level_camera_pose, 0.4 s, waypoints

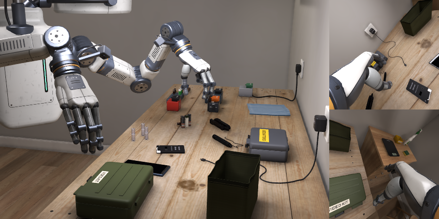R -169 292 814, 0 100 0, 52 0 -85, 96, tips 15 -12 123, 21 106 124, 4 106 125, -13 107 122, -28 104 102. L 101 300 1268, 0 100 0, -83 0 56, 59, tips 15 -11 124, 24 -84 125, 6 -87 125, -10 -40 65, -22 -40 59. Camera 504, 0 27 96, 100 0 0
R458573454500600500552500415096t500500500i500500500m500500500r500500500l500500500 L525575567500600500417500556059t500500500i500500500m500500500r500500500l500500500

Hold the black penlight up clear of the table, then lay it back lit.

L533577573499600500401499515064t500504500i500498500r500500502
